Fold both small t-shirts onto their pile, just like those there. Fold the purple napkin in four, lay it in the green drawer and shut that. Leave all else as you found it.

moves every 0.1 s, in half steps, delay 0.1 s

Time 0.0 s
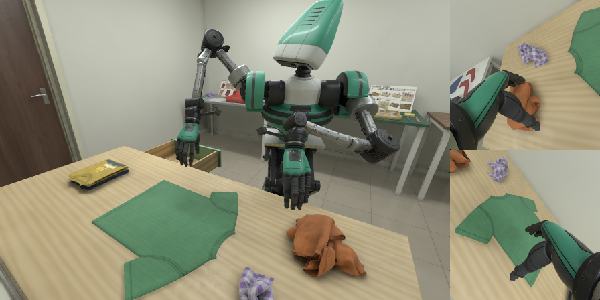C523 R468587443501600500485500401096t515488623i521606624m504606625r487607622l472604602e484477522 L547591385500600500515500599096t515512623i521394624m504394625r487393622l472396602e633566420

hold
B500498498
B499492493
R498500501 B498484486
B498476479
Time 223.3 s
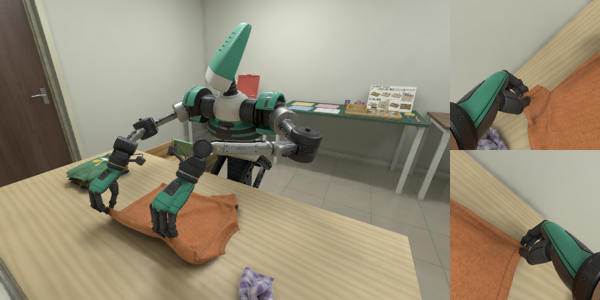C523 R401612394497600495448494415000t516540623i522555625m504553624r488549621l473551609e399574502 L464596356496600494563507577000t516457622i521443625m504445624r487449621l472447610e561558403

R510492522491496505500 L533490550494484506500
R513496523491496505500 L534494552491486505500
R512498521490496506500 L533500555491486505500t501489496i499510496m501503499r500501500l500501500
R512500521490498506500 L531512556491488505500
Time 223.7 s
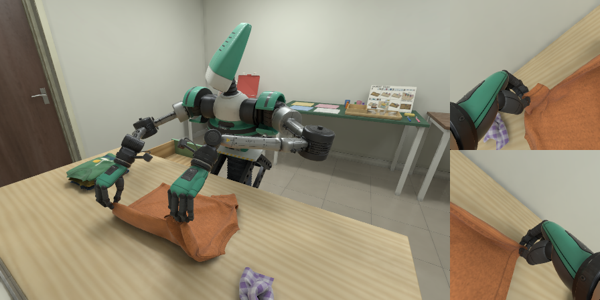C523 R404611399493599487450485414000t516540623i522555625m504553624r488549621l473551609e397575508 L471594366492599487553515583000t515457622i521444626m504445624r487449621l472447610e571557405

R510506522490498506500 L531524556491490505500
R510508522490498506500 L530532554491490505500
R512510521491498505500e492502527 L527536552491490505500
R510510517491498505500 L524536546491492505500
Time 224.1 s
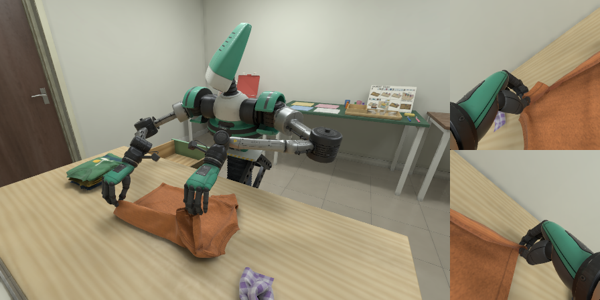C523 R406612403489597479452476415000t516541623i522555625m504553624r488549621l473551609e395577515 L477599378489597479545524586000t515457622i521444626m504445625r487450621l472448610e579560408

R509510516493498504500 L521534541493494504500e514510508
R509510516495500503500 L521534537494496501500e511508508
R508510514495500503500 L519532533494496501500e510512506
R507510512495500503500 L515532531495498503500e508514507
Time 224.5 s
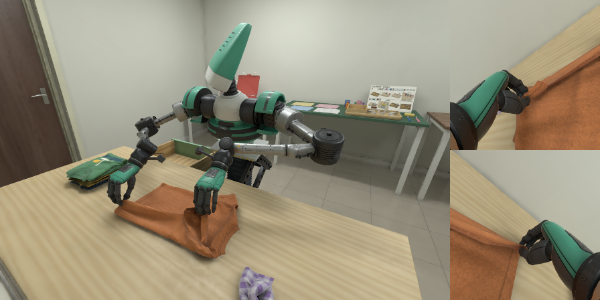C523 R407614406486596474454470416000t516541623i522555625m504553624r488549621l473551609e394577520 L482607386487595473541530586000t515457622i521444626m504445625r487450621l472448610e583563410

R506510510495500503500 L512532525497498502500
R505510509495500503500 L512526521497498502500
R505510509 L511524519
R503504505498500501500 L506514510497498499500
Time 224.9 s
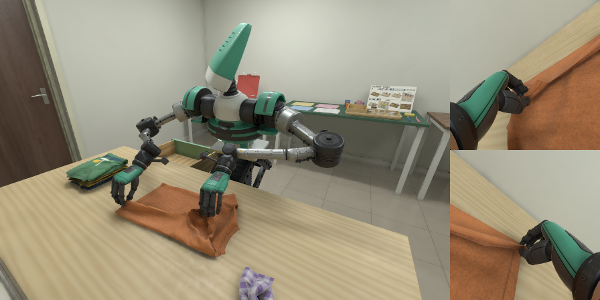C523 R409616408484594470455466418000t516541623i522555625m504553624r488549621l473551609e394579523 L484613391486594470539534586000t515457622i521444626m504445625r487450621l472448610e585566411

R501502502
L500500500500500500500
hold
hold
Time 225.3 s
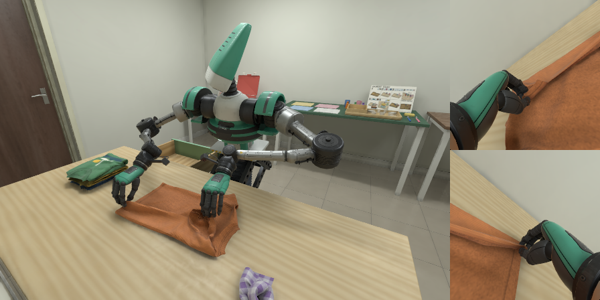C523 R409617409484594470455466418000t516541623i522555625m504553624r488549621l473551609e394580523 L485614392486594469538534586000t515457622i521444626m504445625r487450621l472448610e585567411

hold
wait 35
R502500503497500502500 L499502503498500501500
R503502505496500505500 L500504504497500502500
R505504509494500506500 L502506508497500502500
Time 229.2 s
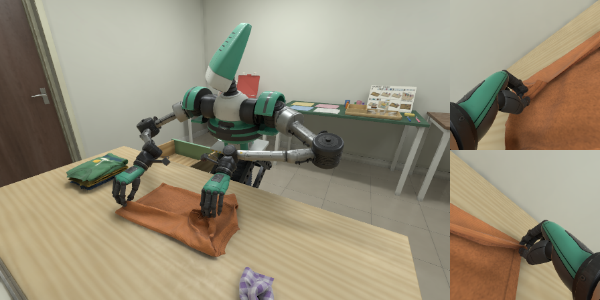C523 R409617409483594469455465418000t516541623i522555625m504553624r488549621l473551609e394580524 L485615392486594468538535586000t515457622i521444626m504445625r487450621l472448610e585567411

R503504510491500505500 L504508507497500502500
R504506511491500505500 L504510507495500503500
R506506510491500505500 L502508508495500503500
R505506509493500504500 L502508508496500500500
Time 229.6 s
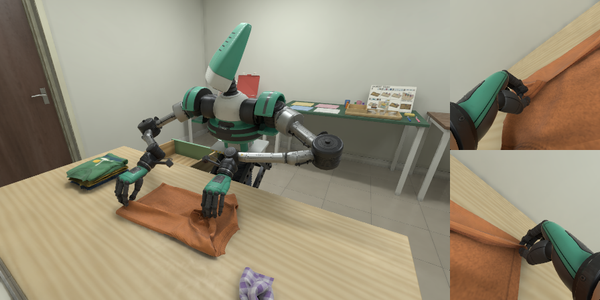C523 R410618411479591463456458421000t516541623i522555625m504553624r488549621l473551609e394581526 L485617394484592465537538584000t515457622i521444626m504445625r487450621l472448610e585568412

R504502507493500504500 L503506505496500500500
L502502503
R501500502
L500500500
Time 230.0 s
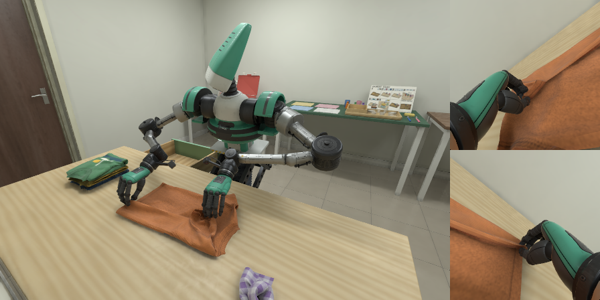C523 R410619412477589460457454422000t516541623i522555625m504553624r488549621l473551609e395582529 L486617395484591463537541584000t515457622i521444626m504445625r487450621l472448610e585570412

hold
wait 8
R502498503t500511496i499492497m500497499r500501500l500501500 L502498503t501491497i499509497r500499500l500499500
R503498505t500504499i499497499m500501500r500505500l500505500 L502498508t501499499i500504498m500500499r500496500l500495500
R504498507t499494501i499505500m500508501r500508500l499509500 L502496508t500509501i500496499m500494500r500490500l500490500
